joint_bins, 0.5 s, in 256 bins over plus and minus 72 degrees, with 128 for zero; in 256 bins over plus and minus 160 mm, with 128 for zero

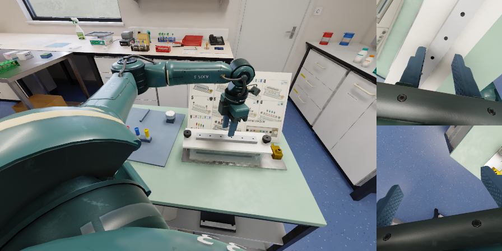R joints 151 25 -119 87 -38 97 -129, 397 -126 442, 0 0 -100, 0 100 0, 110. L joints 87 54 -86 97 -92 91 15, 481 276 140, 0 0 -100, -48 -88 0, 38. Torso joints 475. Base. Head 47 40. Camera 87 63 513, 52 56 -64, 74 -68 0

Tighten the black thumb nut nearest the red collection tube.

128 128 128 128 128 128 128 255 124 147 132 142 128 128 214 87 128 128 128 128 128 128
